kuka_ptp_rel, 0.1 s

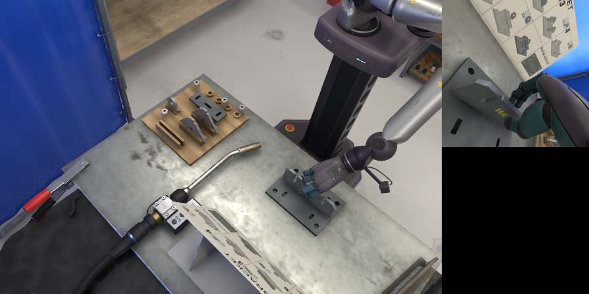R joints -81 79 -50 98 -6 17 69, 506 209 80, 7 -43 -90, 99 -11 13, 22, tips 15 28 125, 24 65 126, 7 65 125, -10 41 62, -21 39 58. Torso joints 804. Base. Camera 1092 375 1072, -42 -37 -83, -70 71 3

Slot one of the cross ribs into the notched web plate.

PTP_REL {A1 1.60, A2 -2.27, A3 -0.46, A4 2.46, A5 -1.03, A6 -2.52, A7 -1.92}
GRIP(23.6)
SET_thumb({thumb_x 0.2, thumb_y -1.7, thumb_z 0.0})
SET_index({index_x -0.5, index_y 1.6, index_z -0.6})
SET_middle({middle_x -0.5, middle_y 1.8, middle_z 0.0})
SET_ring({ring_x 0.0, ring_y 0.0, ring_z 0.9})
